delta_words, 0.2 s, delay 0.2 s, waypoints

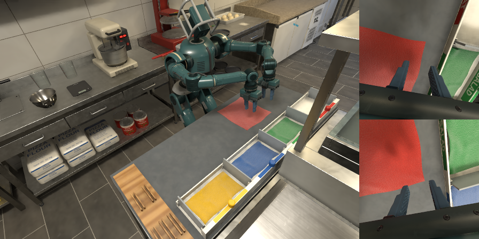R 347 748 916, 10 99 -12, 63 -16 -76, 40. L 479 751 1022, 10 99 -12, 63 -16 -76, 40. Base. Camera 876, -6 65 75, 100 9 0

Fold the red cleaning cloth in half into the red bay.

R left 39 down 1 away 48 tipaway 5 tipleft 4 L left 38 down 2 away 49 tipaway 5 tipleft 4 B500500500
